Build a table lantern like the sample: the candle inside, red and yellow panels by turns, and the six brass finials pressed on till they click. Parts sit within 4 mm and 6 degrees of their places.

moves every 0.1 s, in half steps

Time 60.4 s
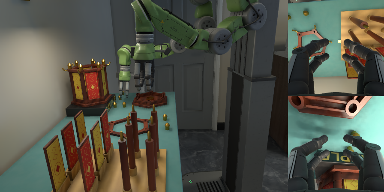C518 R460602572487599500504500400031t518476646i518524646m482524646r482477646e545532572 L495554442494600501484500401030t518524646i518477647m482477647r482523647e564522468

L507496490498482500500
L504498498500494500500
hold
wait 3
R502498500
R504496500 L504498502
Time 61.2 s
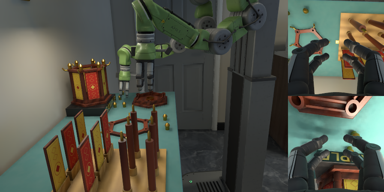C518 R460602572487599500504500400031t518476646i518524646m482524646r482477646e545532572 L495554442495600501489501401031t518524646i518477647m482477647r482523647e564522468

hold
Re498536500 L504498500
hold
hold
R499492490500502506500
R495484476499506514500
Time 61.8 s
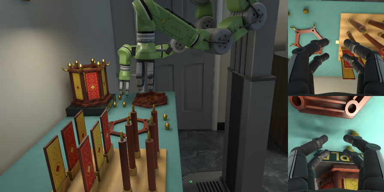C518 R460601572486599500503500400031t518476646i518524646m482524646r482476646e546533572 L496554442495600501489501401031t518524646i518477647m482477647r482523647e565522468

R492484454501512528500
R491488439500514536500
R495500446500512532500
R496508464501508524500
R497512482
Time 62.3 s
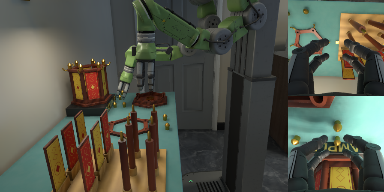C518 R457600560463593503493501400031t518476646i518524646m482524646r482476646e557537569 L496554441494600501489501401031t518524646i518477647m482477647r482523647e565522468

R500510496500502504500
R500504502
hold
hold
hold
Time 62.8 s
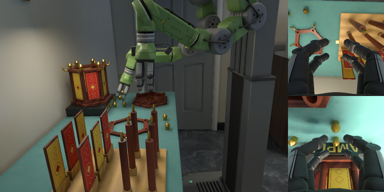C518 R457601559461592503492500400031t518476646i518524646m482524646r482476646e558538569 L496554442495600501489501401031t518524646i518477647m482477647r482523647e565522468

R502508500
R502520500
R502538500
R504548500498500502500
R504542500
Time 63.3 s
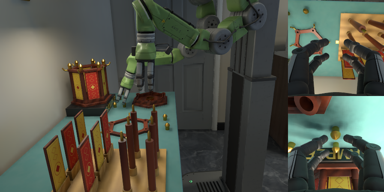C518 R457608559461592503493500400031t518476646i518524646m482524646r482476646e557540569 L496554442495600501489501401031t518524646i518477647m482477647r482523647e565522468

R504528502
R502514500
R502504500
hold
Rt500502500i500498500m500498500r500502500
Rt500504500i500496500m500496500r500504500
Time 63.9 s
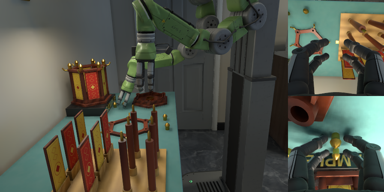C518 R457612559460592503493500400031t518477646i518523646m482523646r482477646e557541569 L496554442495600501489501401031t518524646i518477647m482477647r482523647e565522468

Rt500504500
Rt500504500i500496500m500496500r500504500
Rt500504500i500496500m500496500r500504500
Rt500504500i500496500m500496500r500504500
Rt500504500i500496500m500496500r500504500
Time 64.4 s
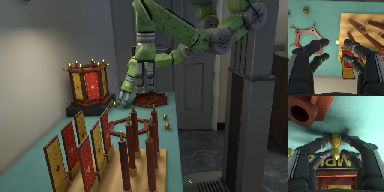C518 R457612559460592503493500400019t518483646i518518646m482518646r482482646e557541569 L496554442495600501489501401031t518524646i518477647m482477647r482523647e565522468

Rt500504500i500496500m500496500r500504500
Rt500499500i500496500m500496500r500504500
Ri500501500m500496500r500504500
Rt500499500i500501500m500496500r500504500
Rm500496500r500504500
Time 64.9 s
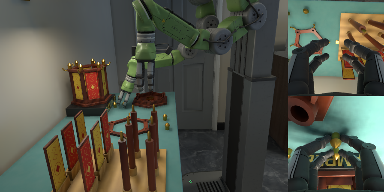C518 R457612559460592503493500400017t518483646i518516647m482512646r482488646e557541569 L496554442495600501489501401031t518524646i518477647m482477647r482523647e565522468

Rm500496500r500504500
Rm500496500r500504500
Rm500496500r500504500
Rm500495500r500505500
Rt500506498i500492497m500493497r500507497
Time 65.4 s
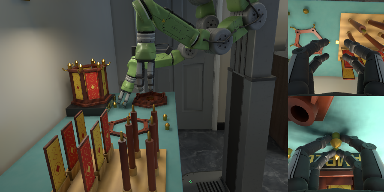C518 R457612559460592503493500400017t518483647i518517647m482507647r482493647e557541569 L496554442495600501489501401031t518524646i518477647m482477647r482523647e565522468

Rt500515494i500479491m500481490r500519490
R502496500t500519492i500473488m500476486r500524486
R502480500i500475488m500477486r500523486
R502462500t500518492i500475488m500476486r500524486
R502454500i500474487m500476485r500524485
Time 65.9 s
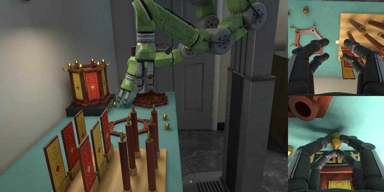C518 R457609559460592503493500400012t518486646i518514646m482505646r482495646e558540569 L496554442495600501489501401031t518524646i518477647m482477647r482523647e565522468

R502456500t500518491m500475485r500525485
R500472500t500519491i500473487
R500488502i500472486m500474484r500526484
Rt500520490
Ri500471485m500473483r500527483
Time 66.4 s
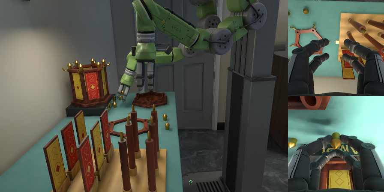C518 R457603559460592503493500400011t518486646i518514646m482505645r482495645e558539569 L496554442495600501489501401031t518524646i518477647m482477647r482523647e565522468

R504498500t500521489i500470484m500472482r500528482
R504488498
R506478494t500522489i500469483m500471481r500529481
R515480485500502500500i500468483
R524490471502504500500i500468482m500470480r500530480
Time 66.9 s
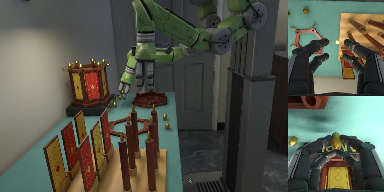C518 R458600558460592503492500400011t518487646i518514646m482505645r482495645e559538569 L496554442495600501489501401031t518524646i518477647m482477647r482523647e565522468

R538508454502508500500t500523488i500467481
R549518439502510500500m500469479r500531479
R558520431502510500500
R560512427500510500500
R562512425500510500500
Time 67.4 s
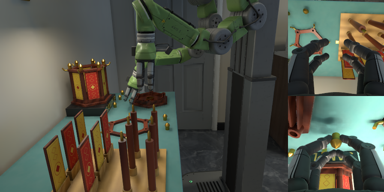C518 R471603542461592508484501401011t518487646i518514646m482505645r482495645e566540568 L496554442495600501489501401031t518524646i518477647m482477647r482523647e565522468

R560516427500510500500
R554512435500510500500
R547506444500508500500
R532514462500506498500
R517526481
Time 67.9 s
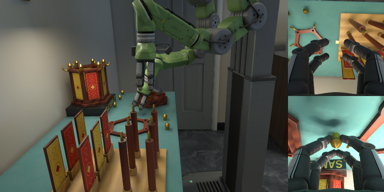C518 R483606527461591512476502403011t518487646i518514646m482505645r482495645e568541566 L496554441495600501489501401031t518524646i518477647m482477647r482523647e564522468

R506524492 L502498502
R504514498
R502508500
R502510502
R502512502
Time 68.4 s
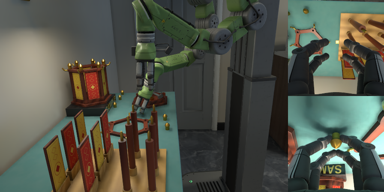C518 R484611525462592512476502403011t518487646i518514646m482505645r482495645e567542566 L496554442495600501489501401031t518524646i518477647m482477647r482523647e565522468

R502512502
R502508502
R502502502500500502500
hold
R502502502
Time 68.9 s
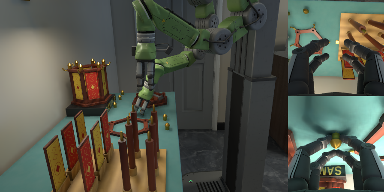C518 R484612525461591512476502403011t518487646i518514645m482505645r482495645e567542566 L496554442495600501489501401031t518524646i518477647m482477647r482523647e564522468

Rt500521490i500471485m500472483r500528483
Rt500515494i500479491m500480489r500520489
R502504502t500509497i500486495m500487494r500513494
Rt500503499i500495499m500495498r500505498
Rt500500499i500501500m500500499r500500499
Rt500499500m500501500r500499500
Ri500502500m500501500r500499500
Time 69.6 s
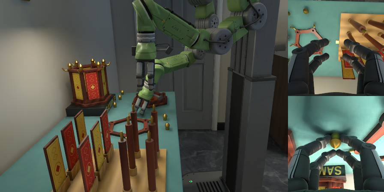C518 R484612525461591512476502403014t518484646i518515645m482507646r482493646e567542566 L496554442494600501489501401031t518524646i518477647m482477647r482523647e564522468

Rt500498500i500503500m500502500r500498500
Rt500494500i500506501m500507500r500493500
Rt500488500i500513501m500515500r500485500
Rt500486500i500515501m500514500r500486500
Rt500488501i500516502m500511501r500489501
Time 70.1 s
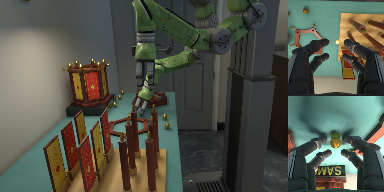C518 R484612525461591512476502403034t518472646i518522645m482520646r482480646e567542566 L496554442495600501489501401031t518524646i518477647m482477647r482523647e564522468

R504500502t500492501i500514502
R504488502t500502501i500503502
R502472502t500504500i500498501m500501500r500499500e502486502 Le500502500
R500446500t500505500i500495500
R500430502t500501500i500499500m500499500r500501500
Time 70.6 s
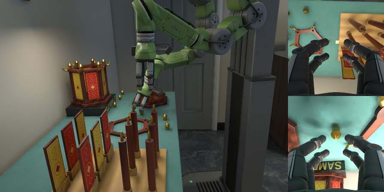C518 R484605525461591512476502403038t518472647i518526647m482524647r482476647e568540566 L496554441495600501489501401031t518524646i518477647m482477647r482523647e564522468

R491438510498500496500t500501500i500499500
R475458519498502492500t500503500i500498500m500501500r500499500
R452488534497502488500t500502499m500499499r500501499
R435508551495500484500
R430506568495494484500t500502500m500501500r500499500
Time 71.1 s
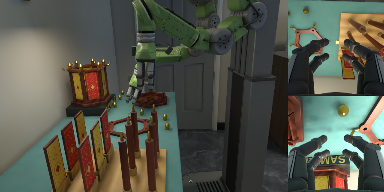C518 R473599534471595509476501403034t518475646i518524647m482522646r482478646e561537564 L496554442494600501489501401031t518524646i518477647m482477647r482523647e564522468

R432494582495488484500
R429492588495486484500
R427496586497488484500
R432496578497492486500
R442492565497492488500
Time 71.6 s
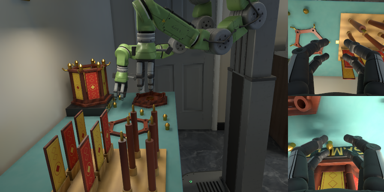C518 R455599555484599502486500401032t518476647i518524647m482524647r482476647e543533566 L496554442494600501489501401031t518524646i518477647m482477647r482523647e565522468

R462504546498494492500
R479520527
R493522512502500498500
R500510502
hold
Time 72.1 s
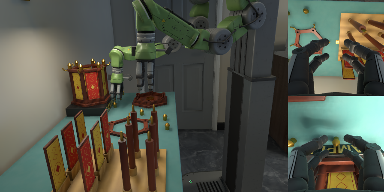C518 R451602559488599502488500401032t518476647i518524647m482524647r482476647e535530567 L496554442494600501489501401031t518524646i518477647m482477647r482523647e565522468

R504500500
hold
hold
R500510500
R502522500
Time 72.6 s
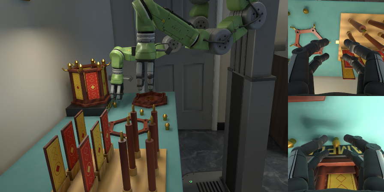C518 R451604559488599502488500401032t518476647i518524647m482524647r482476647e535531567 L496554442495600501489501401031t518524646i518477647m482477647r482523647e565522468

R502538500
R502546500
R502544500
R502530500
hold
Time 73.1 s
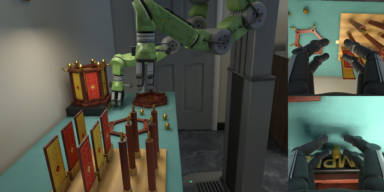C518 R451614559488599502488500401032t518476647i518524647m482524647r482476647e533532567 L496554442495600501489501401031t518524646i518477647m482477647r482523647e565522468

R502502500
hold
Rt500503500i500497500m500497500r500503500
Rt500505500i500495500m500495500r500505500
Rt500505500
Rt500505500i500495500m500495500r500505500
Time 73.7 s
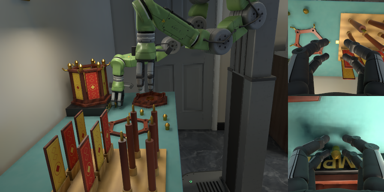C518 R451614559488599502488500401024t518481647i518520647m482520647r482480647e533533567 L496554442495600501489501401031t518524646i518477647m482477647r482523647e565522468

Rt500505500i500495500m500495500r500505500
Rt500505500i500495500m500495500r500505500
Rt500505500i500495500m500495500r500505500
Rt500505500i500495500m500499500r500500499
Rt500505500i500495500m500500499r500500499
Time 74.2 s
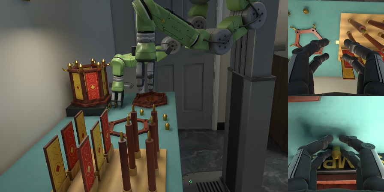C518 R451614559488599502488500401010t518488647i518514647m482517647r482483647e533533567 L496554442495600501489501401031t518524646i518477647m482477647r482523647e565522468

Rt500505500i500495500m500500499
Rt500505500i500495500
Rt500505500i500495500r500500501
Ri500495500r500500501
Rt500502499i500496498m500496499r500504499
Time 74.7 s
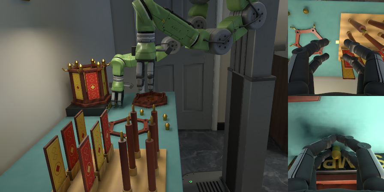C518 R451613559488599502488500401000t518494647i518508647m482517647r482482647e533532567 L496554442495600501489501401031t518524646i518477647m482477647r482523647e565522468

Rt500511494i500484491m500483493r500518492
Rt500519488i500472482m500471485r500530484
R502496500t500523485i500468478m500467481r500533481
R502480500t500522486i500469479m500468482
R502464500t500521487i500469480r500531483
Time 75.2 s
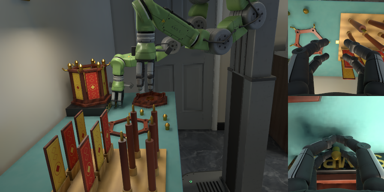C518 R451612559488599502488500401000t518496645i518506645m482514645r482486645e534532567 L496554442495600501489501401031t518524646i518477647m482477647r482523647e565522468

R502452500
R502456502t500515491i500477486m500476488r500523489
R502470500t500508495i500487493m500485494r500514495
Rt500500499i500497498m500495499r500504499
Rt500498500i500500499m500498500r500502500
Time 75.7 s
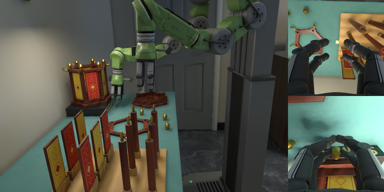C518 R451604559488599502488500401000t518495645i518506645m482515646r482485646e535531567 L496554442495600501489501401031t518524646i518477647m482477647r482523647e565522468

Rt500499499
Rt500500499
Ri500499500m500496499
Rt500510495i500486493m500483493r500517493
Rt500519490i500475485m500471485r500529485
Rt500520488i500473482m500469482r500531482
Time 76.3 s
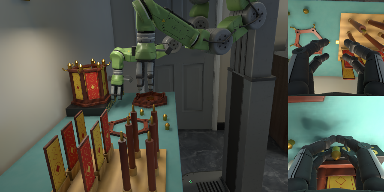C518 R451604559488599502488500401000t518495644i518506644m482514646r482485646e535531567 L496554442495600501489501401031t518524646i518477647m482477647r482523647e565522468

Rt500512493i500482490m500478489r500522490
Rt500504497i500492496m500488495r500512495
Rt500497501i500502501m500498500r500502500
Ri500503501
Rt500498500m500497499
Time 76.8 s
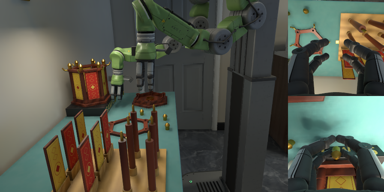C518 R451604559488599502488500401000t518493645i518508645m482516646r482484646e535531567 L496554442495600501489501401031t518524646i518477647m482477647r482523647e565522468

Rt500502498i500497498m500492497r500508497
Rt500512494i500483491m500479491r500521491
Rt500521488i500472482m500468482r500532482
Rt500518490i500475484m500470483r500530484
Rt500510495i500484492m500479491r500520491
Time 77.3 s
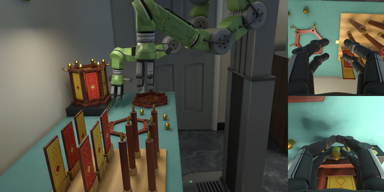C518 R451604559488599502488500401000t518496643i518506643m482514645r482486645e535531567 L496554442495600501489501401031t518524646i518477647m482477647r482523647e565522468

Rt500503498i500494497m500489496r500510496
Rt500497502i500503502m500498500r500502500
Rt500497501
Rm500497499
Rt500503498i500496498m500492497r500508497
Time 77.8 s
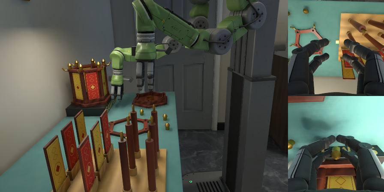C518 R451604559488599502488500401000t518492645i518508645m482515646r482484646e535531567 L496554442495600501489501401031t518524646i518477647m482477647r482523647e565522468

Rt500513494i500482491m500479491r500521491
Rt500521488i500471481m500468482r500532482
Rt500517491i500476485m500472485r500528485
Rt500509495i500485492m500481491r500519491
Rt500501499i500495498m500491497r500509497
R502492500498498500500t500497501i500502501m500498499r500502499
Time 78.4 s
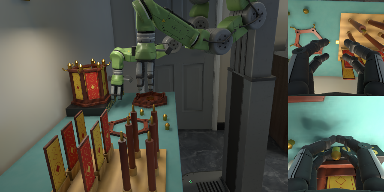C518 R451604559488599502488500401000t518495644i518506644m482514646r482485645e535531567 L496554442495600501489501401031t518524646i518477647m482477647r482523647e565522468

R504482498t500497501i500503501r500502500
R509484490500496500500m500497499r500503499
R517496481500492500500t500505498i500493497m500488496r500511496
R524508467500488498500t500515492i500479488m500476488r500524488
R530516456498484498500t500521488i500471481m500467482r500533482
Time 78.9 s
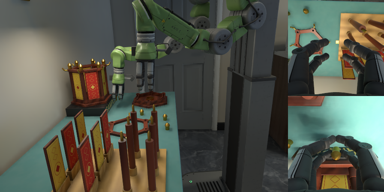C518 R454603555488599501494500400000t518494644i518506644m482514646r482485646e537531566 L496554442495600501489501401031t518524646i518477647m482477647r482523647e565522468

R533522450498480498500t500515491i500478486m500473486r500527486
R533524450498480498500t500507496i500488494m500483493r500518493
R529516451498480498500t500500499i500498500m500492498r500508498
R529508453498482498500t500496501i500504502m500498500r500502500
R522510465498486498500
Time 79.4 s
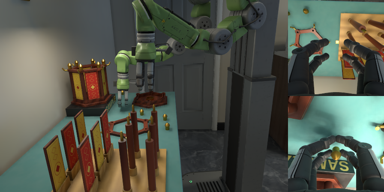C518 R461607542491600498511499401000t518493644i518506644m482515646r482485646e541534563 L496554442495600501489501401031t518524646i518477647m482477647r482523647e565522468

R515520479500492498500
R507520490500496500500t500506498i500492496m500488495r500512495
R502512498t500515493i500479488m500476488r500524488
R502510502t500522488i500470481m500467481r500533481
R504512502t500516492i500478487m500473486r500527487
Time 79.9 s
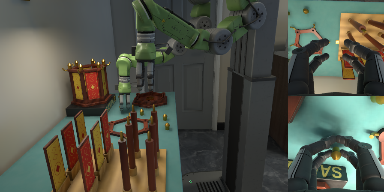C518 R463612539491600497515499401000t518495643i518505643m482514645r482486645e541535562 L496554442495600501489501401031t518524646i518477647m482477647r482523647e565522468

R504512502t500508496i500487494m500482493r500517493
R502512500t500500499i500497499m500492497r500507497
R500508500t500496501i500503502m500498500r500502500
hold
Rm500497499
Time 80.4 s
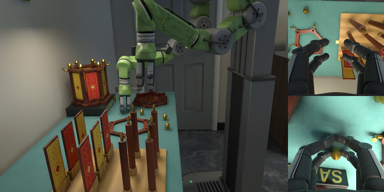C518 R463614539491600497515498401000t518492644i518507645m482515646r482484646e541535562 L496554442495600501489501401031t518524646i518477647m482477647r482523647e565522468

Rt500506498i500493497m500489496r500512496
Rt500516492i500480488m500476488r500524488
Rt500522488i500471481m500467481r500533481
Rr500532482
Rt500520489i500472482r500531483
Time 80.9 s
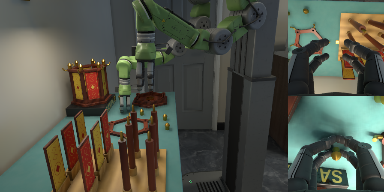C518 R463614539491600497515498401000t518496643i518505644m482514645r482486645e541535562 L496554442495600501489501401031t518524646i518477647m482477647r482523647e565522468

Rm500469482
Rt500516491i500476486m500473486r500527486
Rt500509496i500485493m500482492r500518493
Rt500502499i500495498m500491497r500508497
Rt500497501i500502501m500498500r500502500
hold
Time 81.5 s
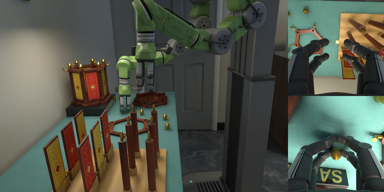C518 R463614539491600497515499401000t518494644i518507645m482515646r482485646e541535562 L496554442495600501489501401031t518524646i518477647m482477647r482523647e565522468

Rt500501499i500498499m500494498r500505498
Rt500510496i500486493m500483493r500517493
R502500502t500506497i500490495m500487494r500513494
Rt500494501i500504500m500497498r500503498
Rt500482502i500516502m500507500r500493500
